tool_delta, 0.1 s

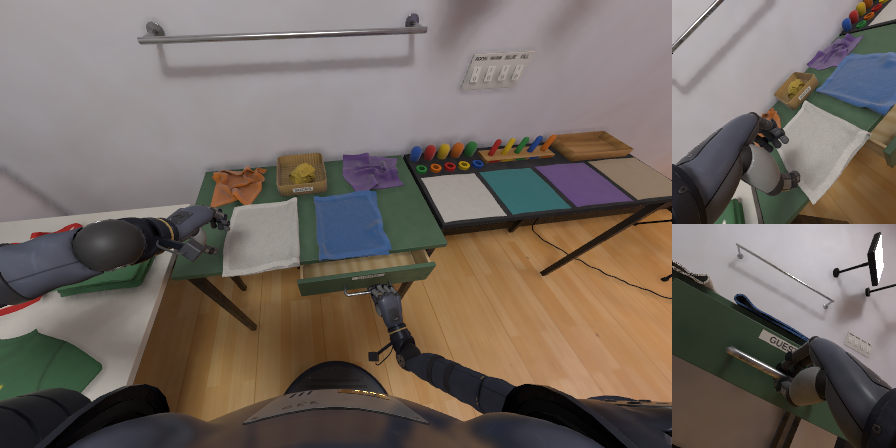R 124 755 299, -33 50 80, -8 -86 50, 0, tips 17 42 123, 24 50 124, 6 45 122, -11 45 120, -26 54 108. L -282 444 304, 3 99 17, -17 17 -97, 45, tips 15 -17 124, 21 -76 125, 4 -77 125, -12 -76 121, -28 -79 109. Base. Head 0 52. Camera 1457, 0 79 61, 100 0 0

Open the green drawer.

R503501493499500500500t503527486i496487493m500497498r500500500l501499499 L500502499500500500499t500500500i500500500m500500500r500500500l500500500 B500500500 E501500
